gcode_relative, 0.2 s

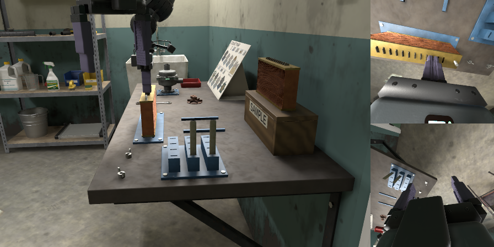R 463 2 315, 0 0 -100, 0 -100 0, 94. L 86 326 160, 0 0 -100, 77 -64 0, 2. Base. Camera 903 -254 374, -69 64 -33, 68 73 -2

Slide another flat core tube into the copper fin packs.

T2 G91 G1 X0.6 Y0.0 Z-8.7 A0.0 B0.0 C0.0 S12.4
